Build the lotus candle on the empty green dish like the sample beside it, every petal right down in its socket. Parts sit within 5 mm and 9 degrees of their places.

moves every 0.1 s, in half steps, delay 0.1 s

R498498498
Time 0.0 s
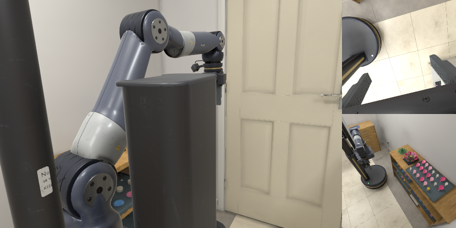C513 R538546470500600500550500587110e486484403

B500498500
B501494500
B501487500
B501480500
B502474499
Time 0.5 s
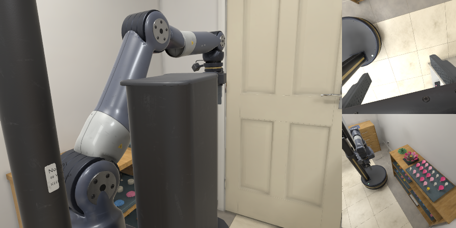C513 R540546474500600500550500587110e488484407

B503468499
B503462499
B503456499
B504451499
B505447499
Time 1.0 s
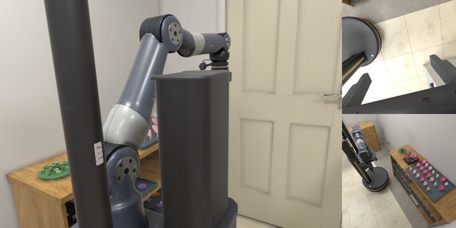C513 R549546491500600500550500587110e495484422

B505443499
B505439499
B505437499
B505432499
B506430499
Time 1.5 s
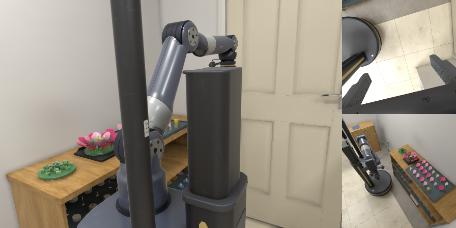C513 R563546520500600500550500586110e509484451

B506429499
B506428499
B506427499
B506429498
B505428498
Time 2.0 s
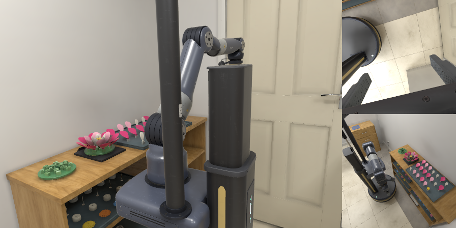C513 R581546556500600500551500586110e527484486

B505430499
B506432499
B506434499
B505438499
B504442499
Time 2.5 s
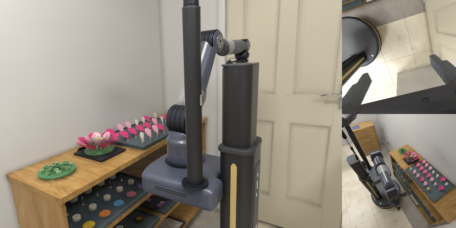C513 R599546589500600500551500586110e544484520

R497498496 B504445499
B504450499
B504454499
B503460499
B503467499
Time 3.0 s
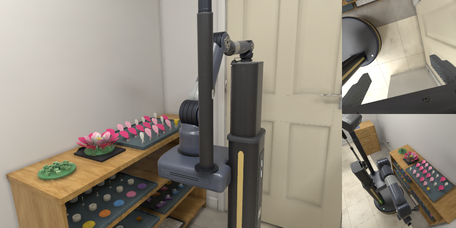C513 R612547614500600500551500586110e558484546

B502472499
B502478500
B501484500
B501491500
hold
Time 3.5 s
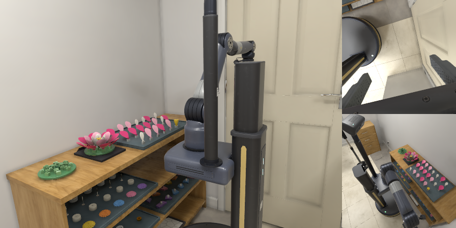C513 R618547625500600500552500586110e564484559

hold
hold
hold
R483506505500500500460
R461512512500500500460
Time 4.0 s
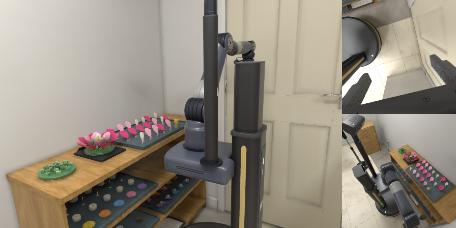C513 R616547626500600500552500586108e564484559

R442518519500500498460
R429524523500500498460
R410532532500500498460
R395538539500500498460
R387540540500502500460
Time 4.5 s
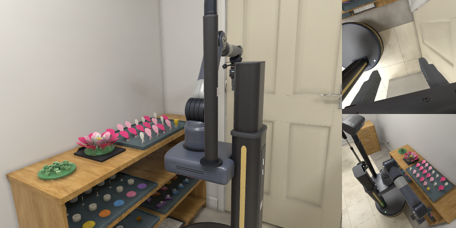C513 R598554633502600499552500586068e557482560

R387540538500502500460
R385542538498500498466
R387542540
R389540540
R389540540500502500500
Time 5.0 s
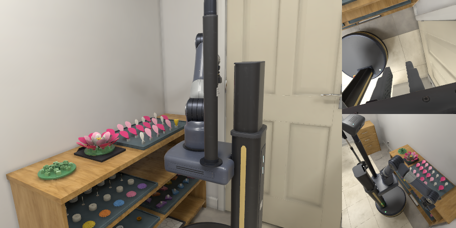C513 R567565644503600498552500585023e546482566

R387540540
R389542540
R389542538500500500500
R387540540500500498500
R389540540
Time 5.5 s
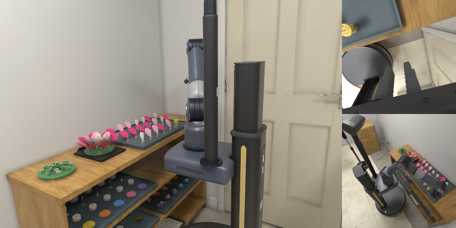C513 R537577656504600497553500585020e534488577

R387542540500502500500
R391540539500502500500
R391540539
R400536534500500500500
R414532530
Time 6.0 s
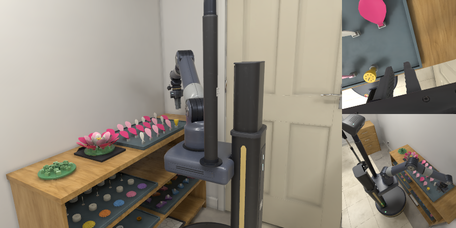C513 R504589668505600496554500584020e517505591

R439522522500500500500
R461514512
R481506505
hold
hold
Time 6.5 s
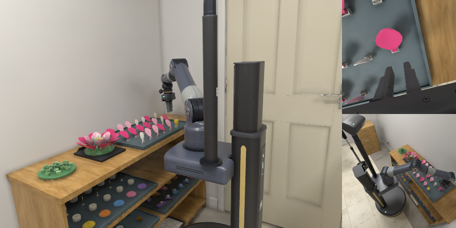C513 R494593672506600496554500584020e512512595

hold
hold
R502496498
hold
hold
R502498498
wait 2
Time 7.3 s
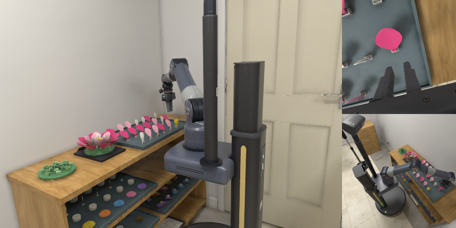C513 R494593672505600496554500584020e512512595

R493504495500498498500
R487512494502496498500
R489522496
R497532496
R500550498
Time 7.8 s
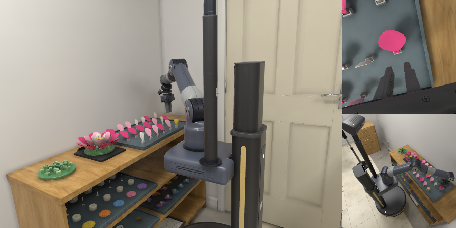C513 R492596671507600497552499585020e511513595

R500560498
R500552498
R502534500
R502520500
R502510498
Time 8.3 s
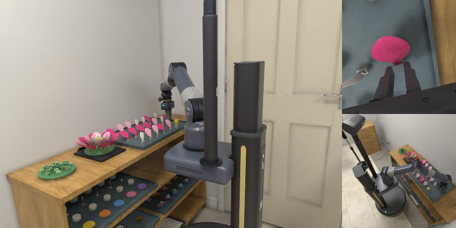C513 R492609671506600497552499585020e510518598

R500502498
hold
R500498498500500500488
hold
hold
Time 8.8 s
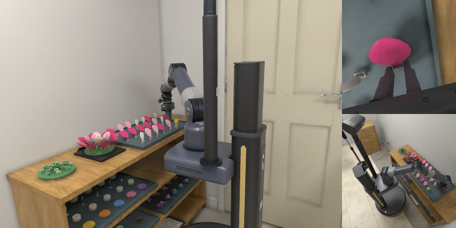C513 R492611671506600497552499585018e510519598

hold
hold
R502498498500500500497
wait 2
R502484498
R502468498
R500444498
R500430498
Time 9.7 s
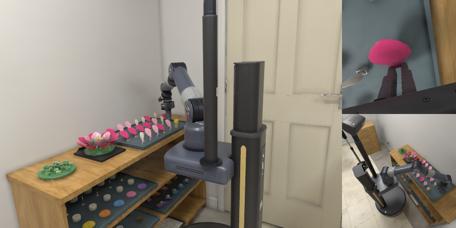C513 R492607671506600497552499585011e510517597

R494416489500502500500
R486412476500504500500
R473428456500512500500
R459454436500520502500
R446476413500528502500
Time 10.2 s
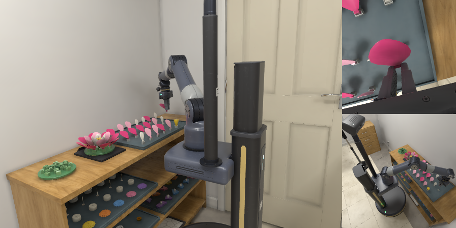C513 R489587666506600497556499583011e510506590

R435488399500534500500
R433496395500536500500
R431498393500536502500
R433498393500536502500
R433498393500536500500
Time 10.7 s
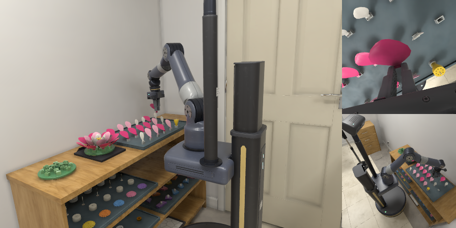C513 R471584640504600496578499562011e504491574

R433498395500536500500
R433498395500536502500
R433498395500536502500
R433500397500536502500
R435500397500536500500
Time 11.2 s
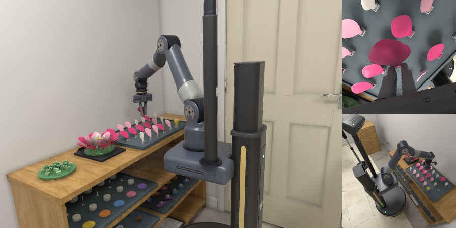C513 R452584612502600496595499532011e499483558

R433498395500536500500
R433498395500538502500
R433498395500538502500
R435498397500536500500
R433500395500536500500
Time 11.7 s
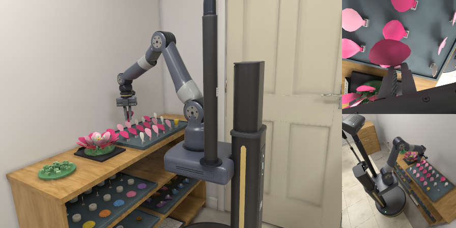C513 R433584583501600497600499498011e493481545

R433500397500536502500
R434498399500536502500
R434498399500536500500
R433500395500536500500
R435500397500536500500
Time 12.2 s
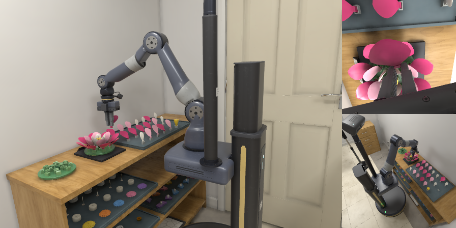C513 R414584555500600498593499464011e484483534

R433498397500536500500
R433498397500536500500
R433500395500538500500
R435504397500538500500
R435510399500536500500
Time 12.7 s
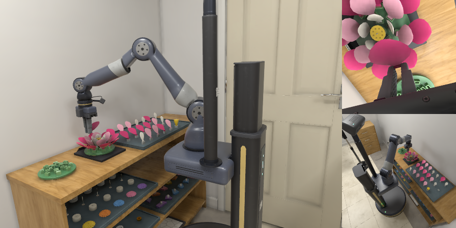C513 R395584526500600499576499435011e472490523

R443522410500534500500
R451534421500530500500
R465536443500522502500
R478528465500516502500
R489514483
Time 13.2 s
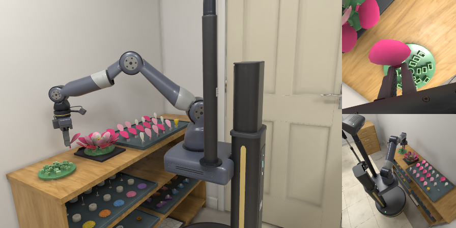C513 R380591503501600500554500416011e459504512

hold
hold
hold
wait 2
R503498504
hold
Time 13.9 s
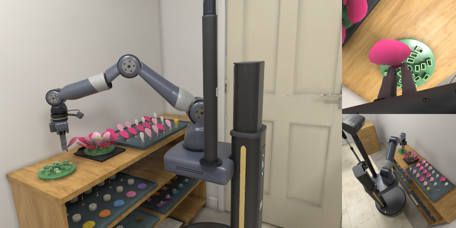C513 R378593501500600500551500414011e457506511

hold
hold
R506486499
R510478496
R514488496498498502500
R515502494499498504500
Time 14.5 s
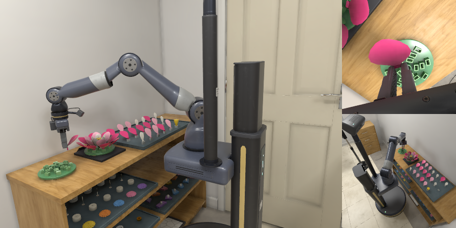C513 R379591501500600500551500414011e458504511

R514510496499498504500
R510512496498498502500
hold
hold
hold
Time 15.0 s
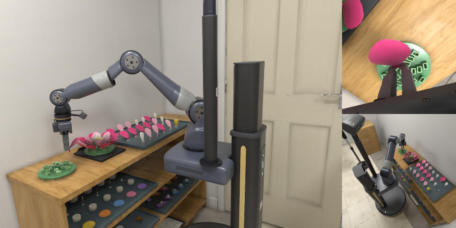C513 R381593500498600498553500415011e460502511

R502522500
R502544500500498500500
R502554500
R502548500
R504530499
R504512499
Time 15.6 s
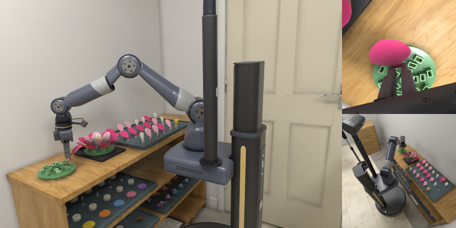C513 R381604499498600499554500416011e457506510

R502502502
hold
hold
R502498500
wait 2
R502500502500500502500
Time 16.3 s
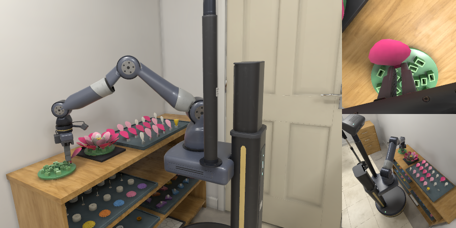C513 R381606499498600498554500416011e457507510

R502502500
R502506500
R502512500
R502516502
R502518502
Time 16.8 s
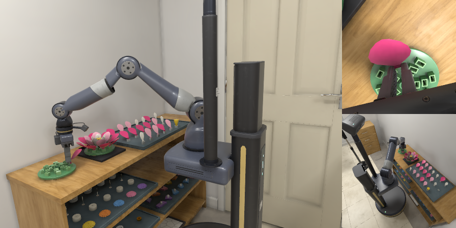C513 R381608499497600499554501416011e456507510

R502516500
R502512500
R502508500
hold
hold
R502504502
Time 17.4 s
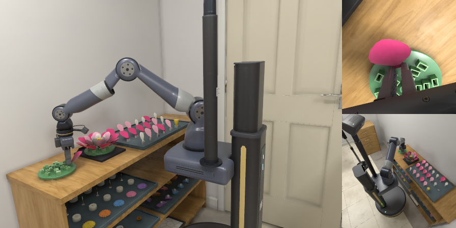C513 R381610499497600499554501416011e455509510

R502500502500500500505
R502498502
hold
hold
R504496499
R502480500
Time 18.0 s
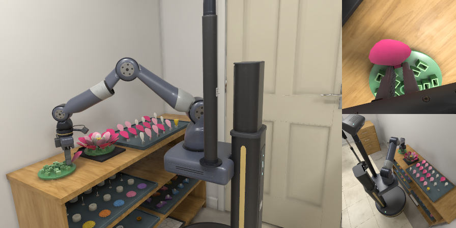C513 R381610499497600499554501416016e455509510

R502460502
R502436502
R503418504
R506420511500498500500
R514436524500494500504
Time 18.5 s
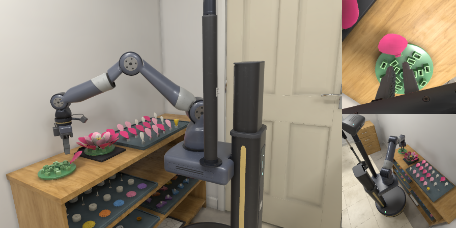C513 R381595500497600499554501416016e459503511

R526458547500486500500
R536472571500478500500
R545484594500470500500
R552492611498462500500
R557496619498460500500
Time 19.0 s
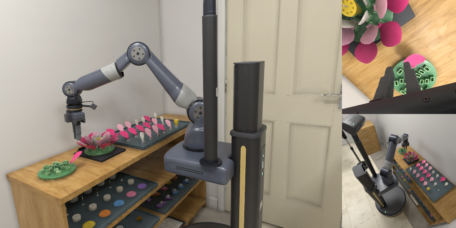C513 R390587518497600498570501428020e468493518

R557498617500460500500
R557500617500460500500
R557498621500460500500
R557498619500460500500
R557498619500458500500
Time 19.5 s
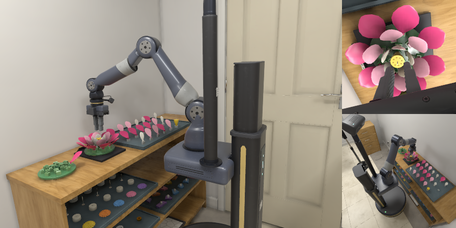C513 R407586553498600496593500462020e479486535

R557498619500458500500
R555498617500460500500
R557500617500460500500
R557500619500460500500
R557498619500460500500
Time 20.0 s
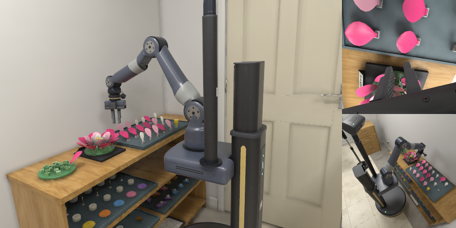C513 R422586586500600494600500500020e485486549

R557498619500458500500
R557500619500458500500
R555500617502460500500
R555498617502460500500
R557498617500460500500
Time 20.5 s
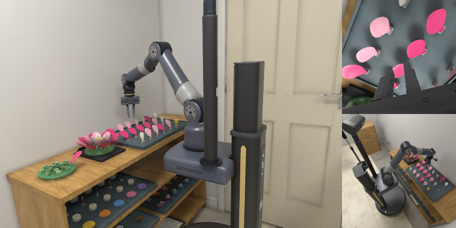C513 R438586618502600494593500537020e489492565

R557500619500460500500
R557500617500460500500
R557500617502458500500
R557504617502458500500
R549510606500462500500
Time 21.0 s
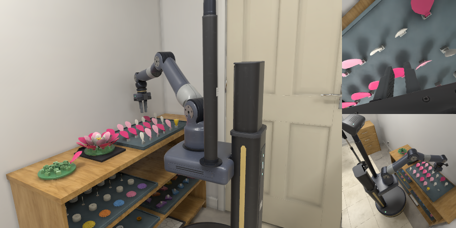C513 R452587647504600495575500567020e493503580

R543516590500466500500
R532514564502474500500
R521510541502482500500
R509506519
R503502504
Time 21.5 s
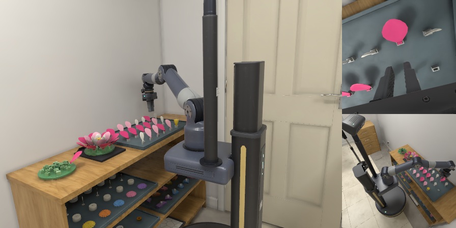C513 R461590667505600496556501583020e495520593

hold
hold
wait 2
R499498496
hold
hold
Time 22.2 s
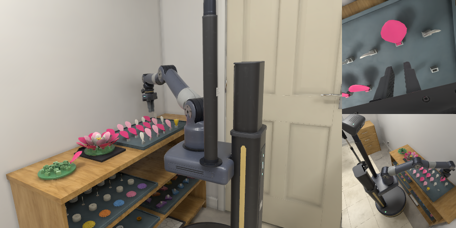C513 R461591666505600496556500583020e495521594

R500498498
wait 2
B501497500
B503489500
R502498500 B506482500
B505484500
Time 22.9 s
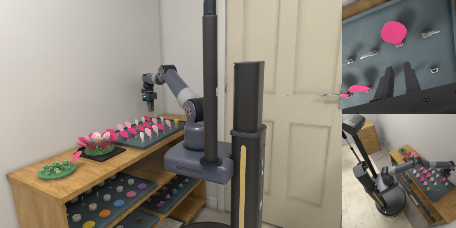C513 R461590668506600496556500583020e496521595

hold
hold
hold
hold
hold
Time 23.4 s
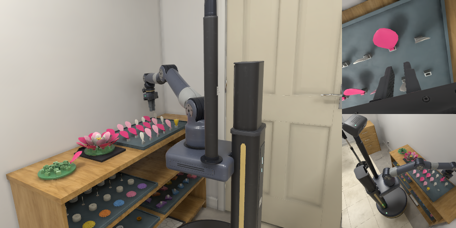C513 R462590672505600496556500583020e497520600

hold
hold
R489504492500496500500
R479512485502492500500
R484532486
R497548494500498500500
